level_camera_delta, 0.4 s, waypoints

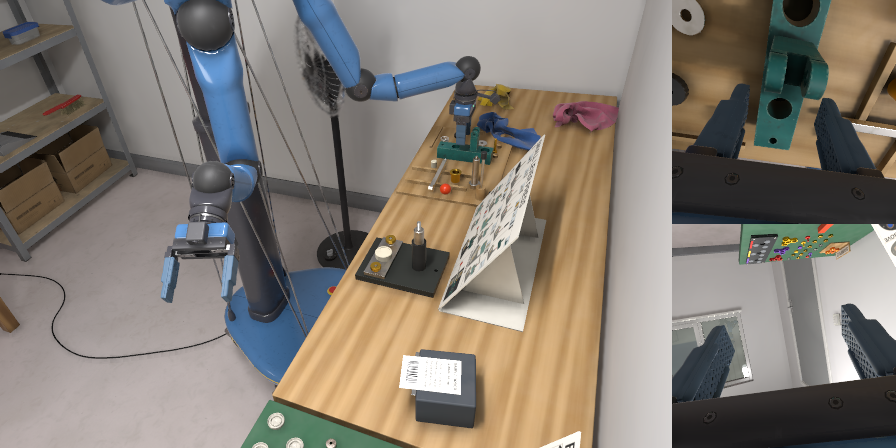R -297 610 620, -6 42 -90, 100 0 -7, 94. L 331 846 1494, 0 100 0, -40 0 -91, 58. Base. Camera 1717, -6 61 79, 100 10 0

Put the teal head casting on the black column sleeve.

R500500500 L500553500500501500500 B500500500
